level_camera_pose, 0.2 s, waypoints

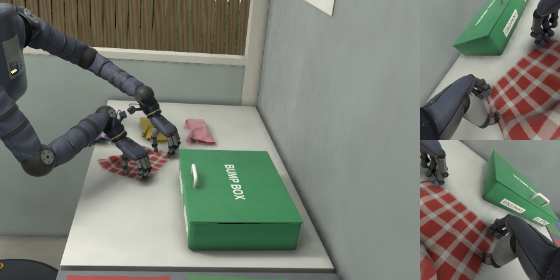R -191 816 1578, 0 100 0, 97 0 -25, 45, tips 15 17 124, 21 77 125, 4 77 125, -13 77 122, -27 78 109. L -114 816 1770, 0 100 0, -87 0 50, 45, tips 15 -17 124, 21 -77 125, 4 -76 125, -12 -77 122, -27 -78 109. Base. Camera 832, 3 39 92, 100 -8 0
R452704644500600500597500475045t500500500i500500500m500500500r500500500l500500500 L472704693500600500413500550045t500500500i500500500m500500500r500500500l500500500 B500500500

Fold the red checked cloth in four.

R453705644499600500597501475038t500504500i500496500m500496500r500495500l500495500 L472705692499600501413499550037t500496500i500505500m500505500r500505500l500506500
